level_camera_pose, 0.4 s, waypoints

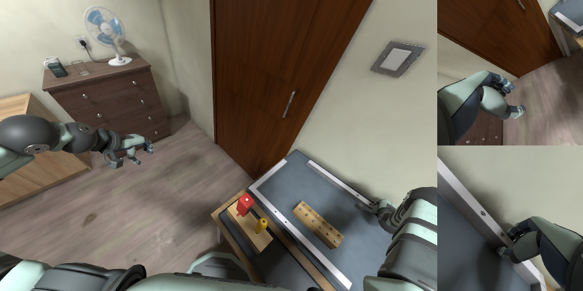R 715 692 235, 26 95 19, 76 -33 57, 21, tips 13 21 104, 17 54 105, 3 55 105, -10 56 102. L -262 405 314, 1 100 1, -44 1 -90, 40, tips 13 -13 104, 17 -66 105, 3 -66 105, -10 -67 103. Base. Head 6 48. Camera 717, 0 74 67, 100 0 0
R679673309526595519576467557021t500500500i500500500m500500500r500500500 L435601328501600501456501410040t500500500i500500500m500500500r500500500 B500500500 E500500

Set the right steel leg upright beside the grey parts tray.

R667673305527594520576467556007t504532486i500480492m501488495r501494498 L434601328501600501457501410040m500501500
